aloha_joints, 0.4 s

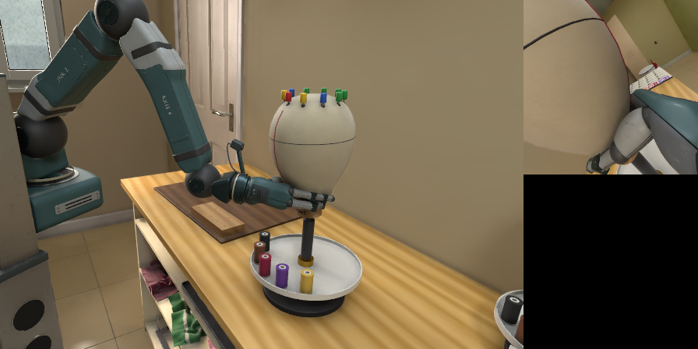R joints 75 37 123 -63 85, 253 -597 1042, 78 -61 -14, -62 -79 0, 75, tips 14 -6 123, 20 96 126, 3 73 126. Torso joints 647. Camera -417 -800 1308, 85 42 -32, 45 -89 3
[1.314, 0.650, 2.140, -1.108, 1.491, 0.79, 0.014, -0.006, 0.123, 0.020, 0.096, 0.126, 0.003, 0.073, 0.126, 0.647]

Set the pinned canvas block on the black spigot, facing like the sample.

[1.312, 0.649, 2.135, -1.064, 1.474, 0.63, 0.018, 0.020, 0.124, 0.021, 0.082, 0.128, 0.004, 0.060, 0.123, 0.647]
